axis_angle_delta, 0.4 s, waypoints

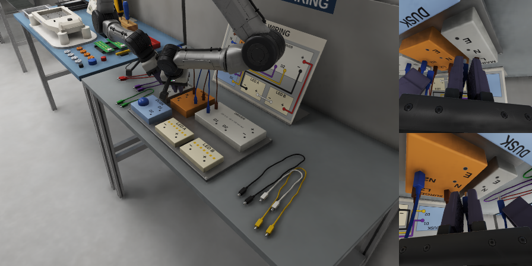R 56 -154 111, 35 30 -89, -65 76 0, 11. L 52 -49 108, 37 -30 -88, 64 77 1, 11. Base. Camera -530 -1034 714, 48 62 -62, 78 -62 -1

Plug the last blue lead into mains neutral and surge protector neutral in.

right position: 2.4 -0.8 -2.1; gripper: 0.0
left position: 2.6 -1.1 -2.2; rotation: -0.51 0.50 -0.70 0.1; gripper: 0.0
